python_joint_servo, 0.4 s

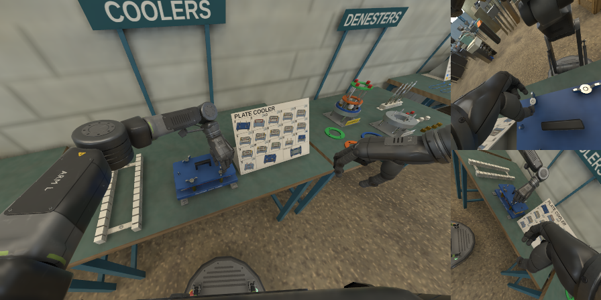R joints 93 105 -71 133 114 -70 -16, 267 -330 312, 0 0 -100, 69 72 0, 36, tips 15 21 124, 23 72 125, 6 72 125, -10 40 66, -21 39 60. L joints 85 10 -98 59 127 -86 -102, 448 -2 135, 0 -1 -100, 83 55 -1, 18, tips 15 -24 125, 15 -70 125, 7 -43 74, -10 -41 66, -21 -39 60. Torso joints 384. Base. Head -3 46. Camera 72 -6 627, 69 -3 -72, -5 -100 0
right.servo_j([1.623, 1.824, -1.239, 2.328, 1.998, -1.230, -0.272])
right.gripper.move(0.036)
right.move_thumb(0.015, 0.021, 0.124)
right.move_index(0.023, 0.072, 0.125)
right.move_middle(0.006, 0.072, 0.125)
right.move_ring(-0.010, 0.040, 0.066)
right.move_little(-0.021, 0.039, 0.060)
left.servo_j([1.479, 0.176, -1.705, 1.033, 2.221, -1.498, -1.778])
left.gripper.move(0.018)
left.move_thumb(0.015, -0.024, 0.125)
left.move_index(0.015, -0.070, 0.125)
left.move_middle(0.007, -0.043, 0.074)
left.move_ring(-0.010, -0.041, 0.066)
left.move_little(-0.021, -0.039, 0.060)
torso.move(0.384)
base.move(0.000, 0.000, 0.000)
head.move(-0.047, 0.804)

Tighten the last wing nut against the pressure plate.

right.servo_j([1.622, 1.826, -1.241, 2.329, 1.996, -1.228, -0.274])
right.move_index(0.023, 0.073, 0.125)
right.move_middle(0.006, 0.073, 0.125)
right.move_little(-0.021, 0.039, 0.059)
left.servo_j([1.534, 0.432, -1.729, 1.342, 2.195, -1.113, -1.249])
left.gripper.move(0.019)
left.move_thumb(0.015, -0.023, 0.125)
left.move_index(0.015, -0.071, 0.125)
left.move_ring(-0.010, -0.041, 0.065)
